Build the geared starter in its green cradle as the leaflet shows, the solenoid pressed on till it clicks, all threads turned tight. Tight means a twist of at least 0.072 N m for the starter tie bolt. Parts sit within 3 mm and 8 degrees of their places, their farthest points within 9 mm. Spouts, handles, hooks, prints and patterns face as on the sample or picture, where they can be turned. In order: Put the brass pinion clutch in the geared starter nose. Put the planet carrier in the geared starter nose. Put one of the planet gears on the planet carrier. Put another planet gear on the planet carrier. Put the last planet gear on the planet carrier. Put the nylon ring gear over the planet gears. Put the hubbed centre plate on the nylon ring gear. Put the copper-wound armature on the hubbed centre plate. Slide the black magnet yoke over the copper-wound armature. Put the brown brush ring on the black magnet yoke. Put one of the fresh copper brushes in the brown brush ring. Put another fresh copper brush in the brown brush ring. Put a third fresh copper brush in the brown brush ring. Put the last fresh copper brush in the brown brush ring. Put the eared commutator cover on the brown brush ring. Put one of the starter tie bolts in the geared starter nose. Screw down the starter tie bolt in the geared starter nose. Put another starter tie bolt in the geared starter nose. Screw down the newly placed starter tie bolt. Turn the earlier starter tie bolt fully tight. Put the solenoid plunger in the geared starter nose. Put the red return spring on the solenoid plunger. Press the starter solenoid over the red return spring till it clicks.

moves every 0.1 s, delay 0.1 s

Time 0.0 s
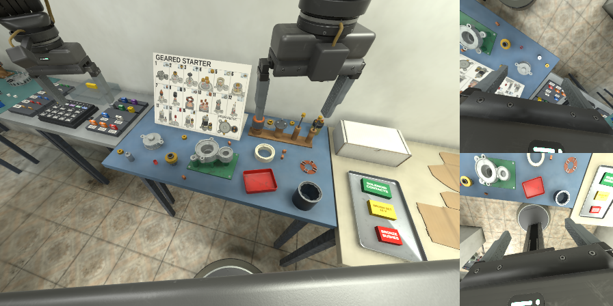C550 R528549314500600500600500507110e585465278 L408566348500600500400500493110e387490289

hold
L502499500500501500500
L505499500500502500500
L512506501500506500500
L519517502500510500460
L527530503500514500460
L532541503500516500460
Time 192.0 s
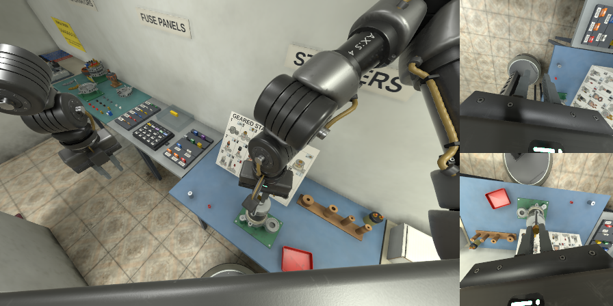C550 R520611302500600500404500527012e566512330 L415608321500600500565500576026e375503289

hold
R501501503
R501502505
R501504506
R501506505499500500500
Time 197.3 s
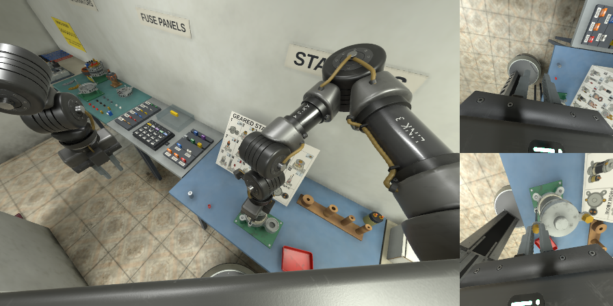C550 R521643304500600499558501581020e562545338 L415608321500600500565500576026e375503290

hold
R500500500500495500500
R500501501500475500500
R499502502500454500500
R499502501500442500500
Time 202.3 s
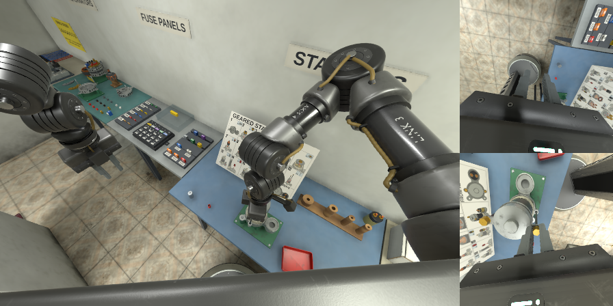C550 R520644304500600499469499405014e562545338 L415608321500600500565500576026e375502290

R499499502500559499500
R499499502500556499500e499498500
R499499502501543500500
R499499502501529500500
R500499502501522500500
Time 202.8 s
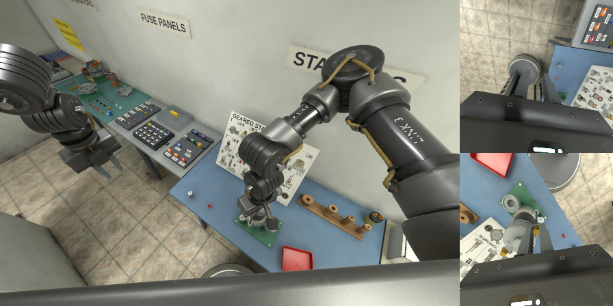C550 R520644304500600499409499458014e562545338 L415608321500600500565500576026e375503290

R500499502501520500500
R500499502501520500500
R500499502500523500500
R500499502500537499500e499496500
R500499503501551499500
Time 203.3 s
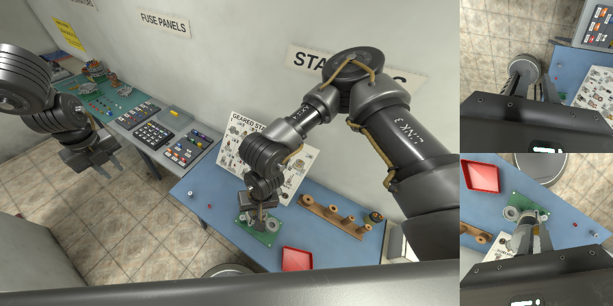C550 R520644304499600499400499500014e562546338 L415608321500600500565500576026e375503290

R500499503501559499500
R500499502501560499500
R501499502500560499500e497497499
R501499502500557499500
R501499502500543499500
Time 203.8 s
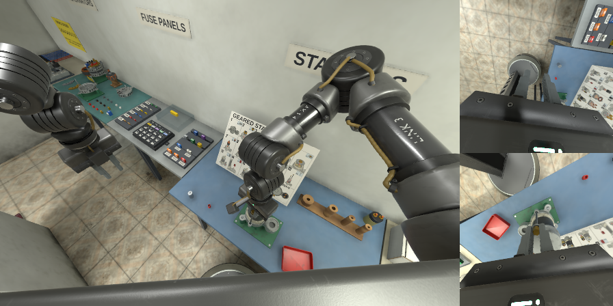C550 R520644304499600499448500585014e562545338 L415608321500600500565500576026e375502289

R501499502500529499500
R501499502500522499500
R501499502500520499500
R501499502500520499500
R501499501500523500500
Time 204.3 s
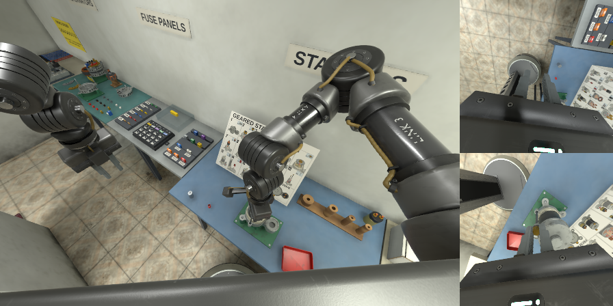C550 R520644305500600499488501599014e562545338 L415608321500600500565500576026e375502290

R501499501500537500500e501496500
R501499501500548499500
R501499501500546499500
R501499501500535499500
R501499501500519500500
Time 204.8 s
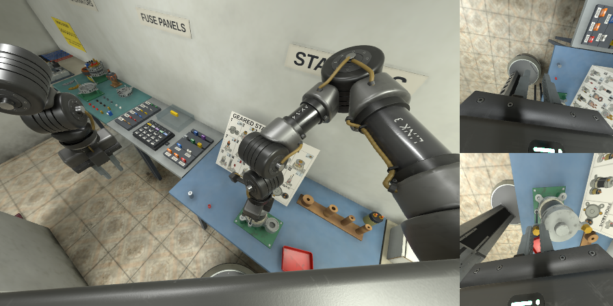C550 R520644305500600499552501585014e562546338 L415608321500600500565500576026e375503290

R501499501501507500500
hold
hold
R501499501500500499510
R501499501500500499506
hold
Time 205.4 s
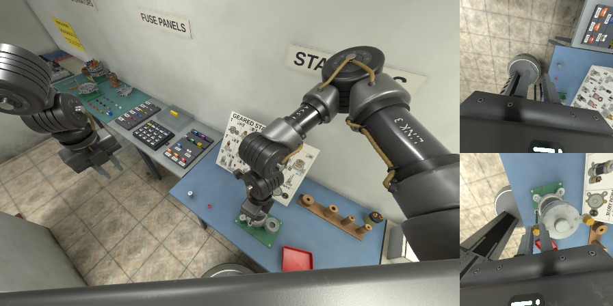C550 R520644305500600499558501581014e562546338 L415608321500600500565500576026e375503290

R501499500
R501500499500499500500
R500500499500485500500
R500500500500463501500
R500500500500446501500e501499500
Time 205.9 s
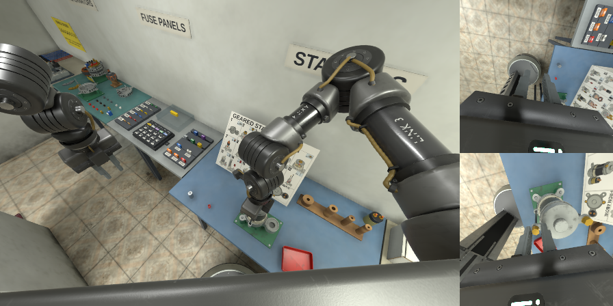C550 R520644305500600499547501589020e562546338 L415608321500600500565500576026e375503290

R501500500500441500500
R500499500500440500500
R500499500500439500500
R500500500500440501500e500497500
R500500499500440501500
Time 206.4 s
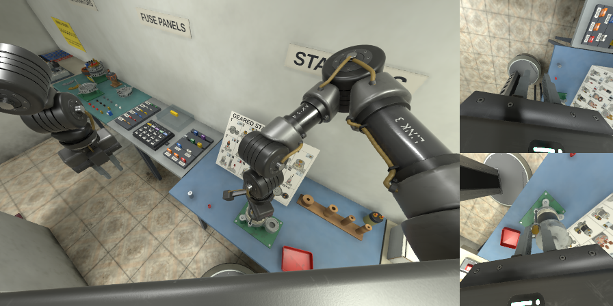C550 R520644305500600499449501586020e562545338 L415608321500600500565500576026e375502290

R500500500500440501500
R500500499500439500500
R500500500500439500500
R500500500500439501500e498499499
R500500500500440501500
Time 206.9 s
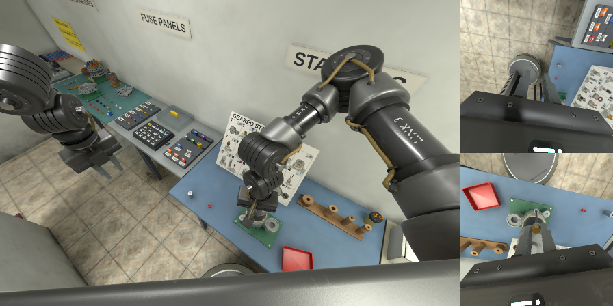C550 R520644305500600499400500499020e562545338 L415608321500600500565500576026e375503290

R500500500500440501500
R500499500500439501500
R501500500500439501500e499500499
R501500500500440500500
R500500500500440500500
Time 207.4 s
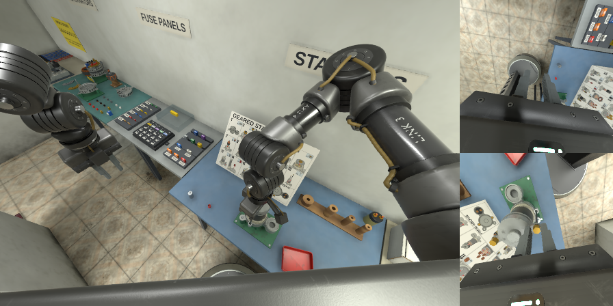C550 R520644305500600499451499413020e562544338 L415608321500600500565500576026e375502289

R499499500500440501500
R500500499500439501500e500498500
R501500499500440501500
R501500500500440500500
R500500500500440500500
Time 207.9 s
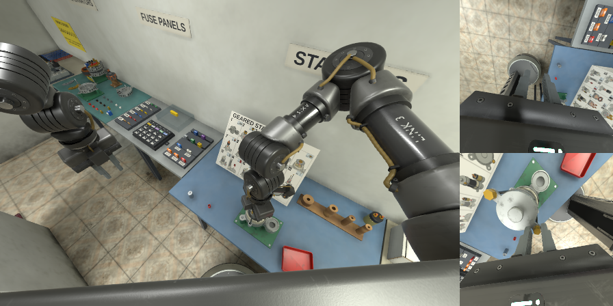C550 R520644305500600499551500414020e562544338 L415608321500600500565500576026e375502289

R499500500500440500500e498500500
R500500500500446501500
R500500500500457501500
R500500500500473500500
R500500500500488500500
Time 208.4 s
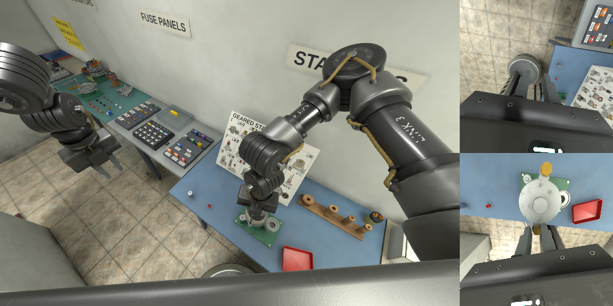C550 R520644305500600500599500485020e562545338 L415608321500600500565500576026e375502289

R500500500500497500500
R500500499500500500481
hold
hold
R500500500
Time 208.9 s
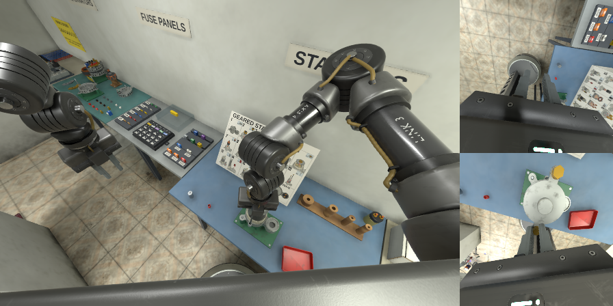C550 R520644305500600500600500491012e562545337 L415608321500600500565500576026e375502289

hold
R500500500500515500500e499496500
R500500500500537500500
R500500500500553500500
R500500500500559500500
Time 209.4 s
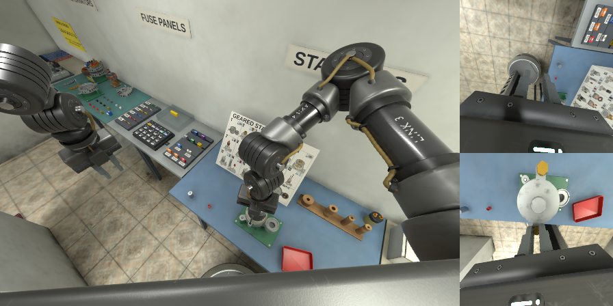C550 R520644305500600500587500451012e562544338 L415608321500600500565500576026e375503290

R500500500500560500500
R499500500500561499500e498499500
R499500500500561499500
R499500501500560500500
R499499501500560500500e500497500
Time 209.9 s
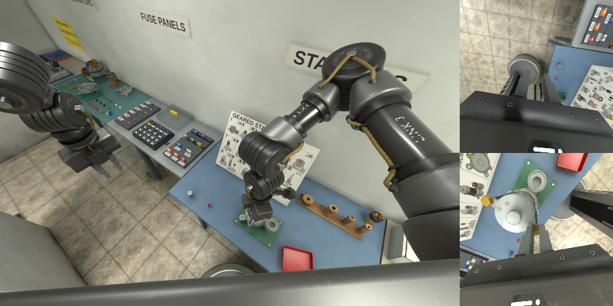C550 R520643305500600500501500400012e562544338 L415607321500600500565500576026e375502289

R499499501500560500500
R499499501500560500500
R499499502500560499500
R499499502500561499500
R499499502500561500500e501498500
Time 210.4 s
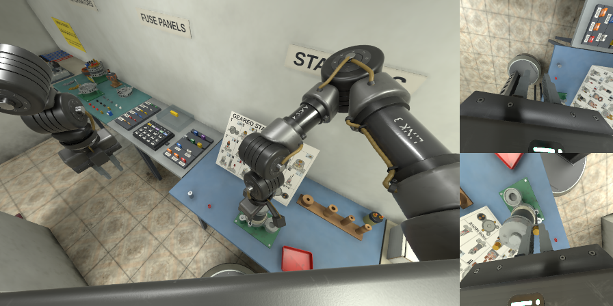C550 R520644304500600499414500449012e562546338 L415608321500600500565500576026e375503290

R500499502500560500500
R500499502500560500500
R500499502500560499500
R500499503500561499500e499496500
R500499502500561499500
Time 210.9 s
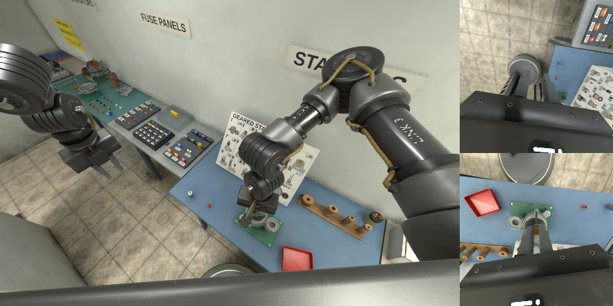C550 R520644304499600499412500548012e562546338 L415608321500600500565500576026e375503290

R501499502501560499500
R501499502500561499500
R501499502500561499500e500498500
R501499502500560499500
R501499502500560499500
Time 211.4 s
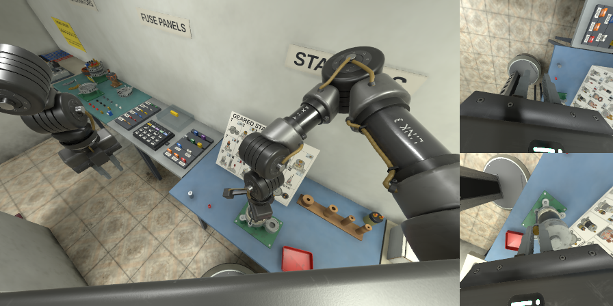C550 R520644305499600499498500600012e562546338 L415608321500600500565500576026e375503290

R501499501500554499500
R501499501500543499500e498496500
R501499501500527499500
hold
R501499501500503499500
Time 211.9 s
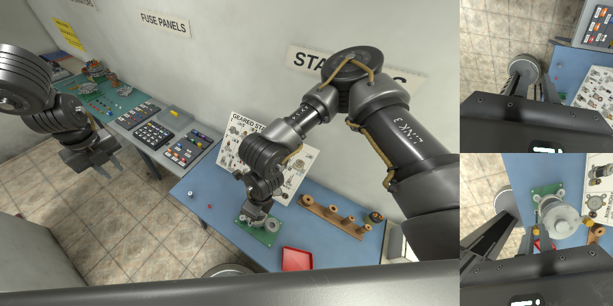C550 R520644305500600500557500582012e562546338 L415608321500600500565500576026e375503290

hold
hold
R501499501500500500510
R501499501500500500507
hold
hold
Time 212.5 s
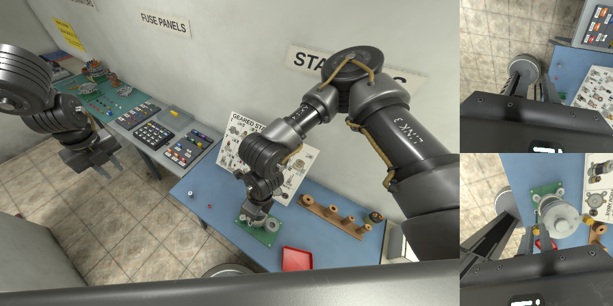C550 R520644305500600500558500581022e562545338 L415608321500600500565500576026e375503290

R500500499500494500500
R500500499500474500500
R500500499500453500500
R500500500500442500500
R501500500500441500500e500499500
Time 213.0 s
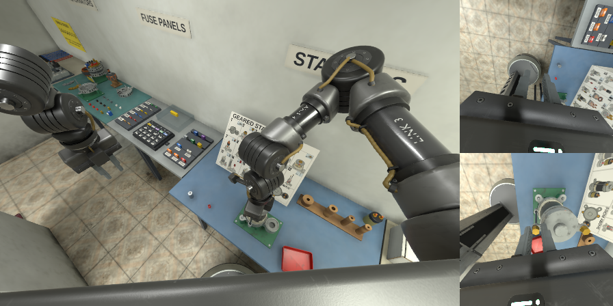C550 R520644305500600500518500598019e562546338 L415608321500600500565500576026e375503290

R501500500500440500500
R500500500500440500500
R500499499500439500500e498497500
R500500499500440500500
R500500500500440501500
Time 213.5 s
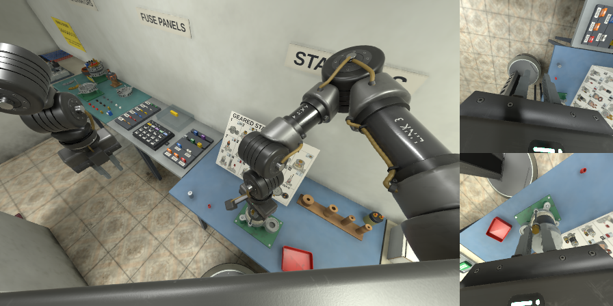C550 R520644305500600500425500566019e562545338 L415608321500600500565500576026e375502290

R500500500500440501500
R501500500500440501500e501497500
R501500500500440500500
R500500500500440500500
R499499500500439500500
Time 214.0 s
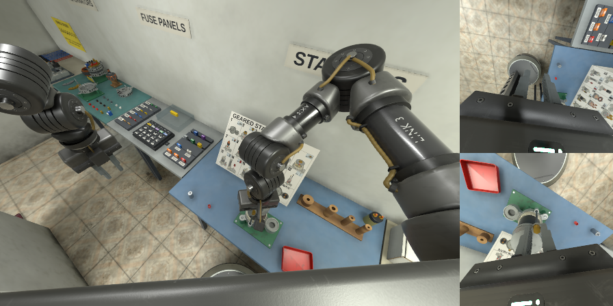C550 R520644305500600499405500468019e562545337 L415608321500600500565500576026e375503289

R499500500500439501500
R500500500500440501500e501500500
R501500500500440501500
R501500500500440500500
R500500499500440500500e498498500
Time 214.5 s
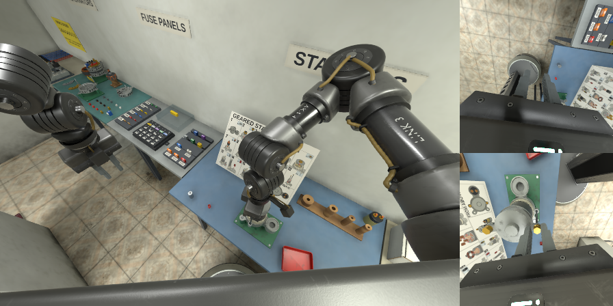C550 R520644305500600499480499402019e562545338 L415608321500600500565500576026e375502289

R500500499500440500500
R500499500500439501500
R500500500500439501500e501498500
R500500500500440501500
R500500500500443500500
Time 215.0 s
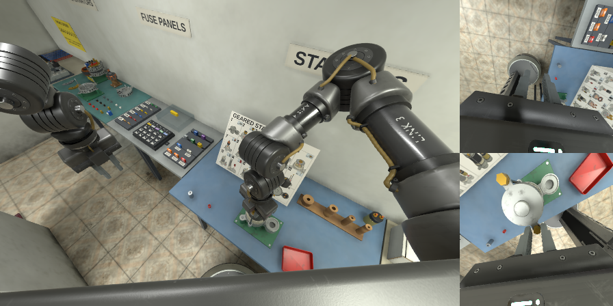C550 R520644305500600500575500434019e562544338 L415608321500600500565500576026e375502289

R500500500500452500500
R500500500500465500500
R500500500500480500500
hold
hold
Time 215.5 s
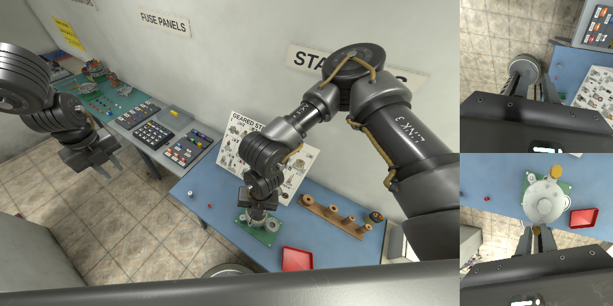C550 R520644305500600500600500491019e562544338 L415608321500600500565500576026e375502289

R500500499500500500481
hold
hold
hold
R500499500500506500500
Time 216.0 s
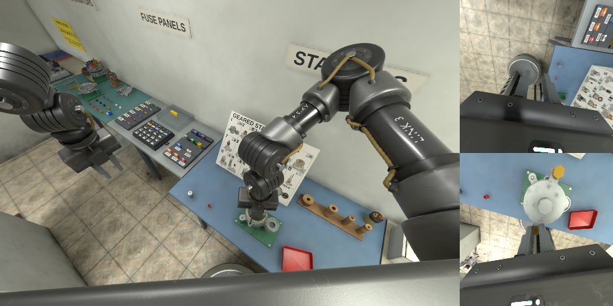C550 R520644305500600500600500491012e562544338 L415608321500600500565500576026e375502289

R500499500500526500500
R500499500500547500500e501499500
R500499500500557500500
R500499500500559500500e500496500
R500499500500560499500
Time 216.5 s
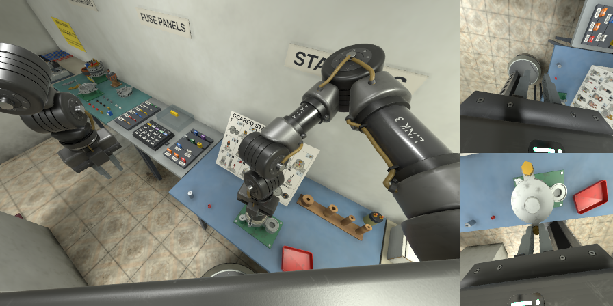C550 R520644305500600500575500434012e562545338 L415608321500600500565500576026e375502290

R499499501500560499500
R499499501500560499500
R499499501500557500500
R499499501500544500500e501499500
R499499501500530500500
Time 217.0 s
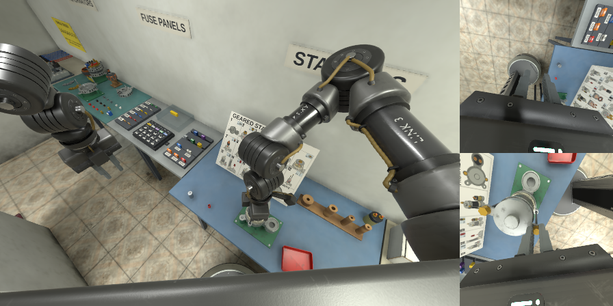C550 R520644305500600499484499401012e562545338 L415608321500600500565500576026e375503290

R499499501500522500500
R499499502500520500500
R499499502500519500500
R499499502500523500500
R499499502500537500500e498498499
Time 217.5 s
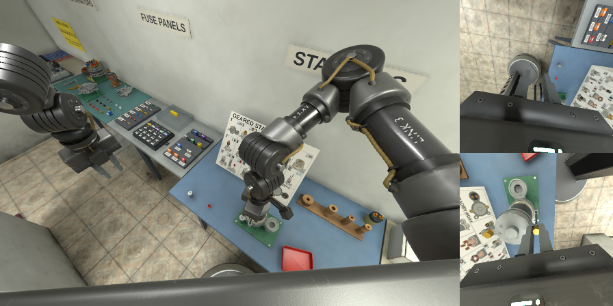C550 R520644305500600499448499414012e562545338 L415608321500600500565500576026e375502290

R499499502500551499500
R499499502500558499500
R500499502500560499500e500497500
R500499502501561500500
R500499502501560499500
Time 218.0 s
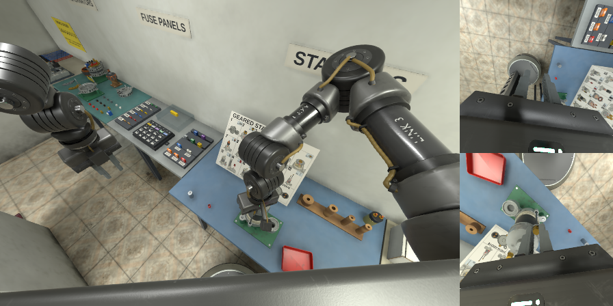C550 R520644304500600499401500488012e562545338 L415608321500600500565500576026e375502290

R500499502500560499500
R500499502500560499500
R501499502500560499500e500496500
R501499502500561499500
R501499502500560499500
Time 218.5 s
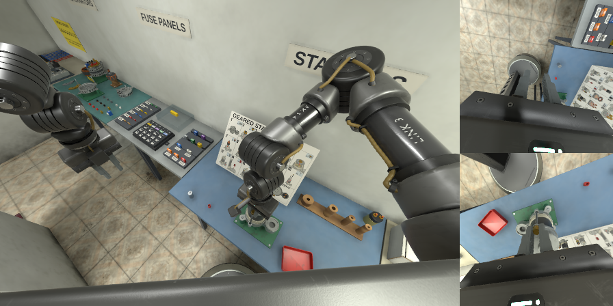C550 R520644304499600499440500580012e562545338 L415608321500600500565500576026e375502290

R501499502500560499500
R501499502500560499500
R501499501500558499500e498496500
R501499501500548499500
R501499501500536499500
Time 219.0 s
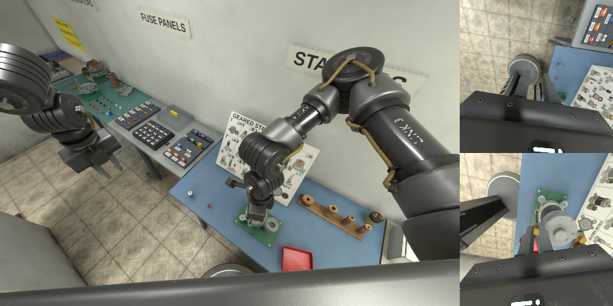C550 R520644305499600500536501593012e562545338 L415608321500600500565500576026e375503290

R501499501500520499500
hold
hold
R501499501500499500510
R501499501500499500507
hold
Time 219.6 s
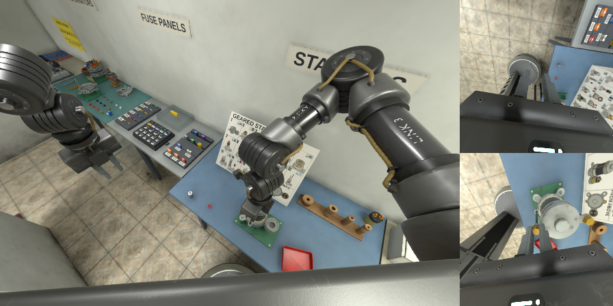C550 R520644305499600500558501582012e562546338 L415608321500600500565500576026e375503290

hold
hold
hold
hold
R500500499500485500500
R500500499500463500500
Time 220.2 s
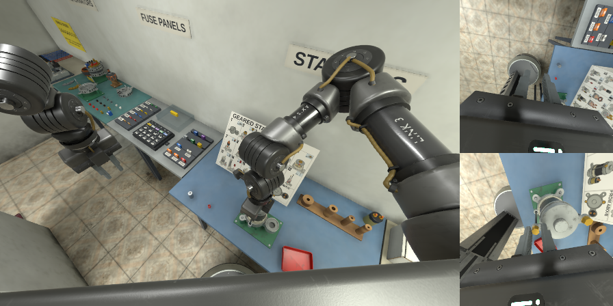C550 R520644305500600500552500585019e562545338 L415608321500600500565500576026e375503290

R500500499500446500500
R501500500500440500500e500498500
R501500500500440500500
R500499500500440500500
R500499500500440500500
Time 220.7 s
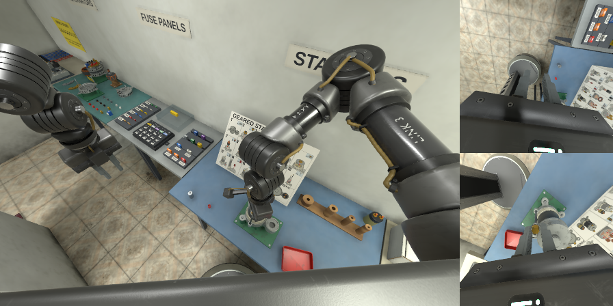C550 R520644305500600499458500591019e562545338 L415608321500600500565500576026e375502289

R500500500500440500500e498497500
R500500500500440501500
R500500500500440501500
R500500499500439501500
R500500500500439500500
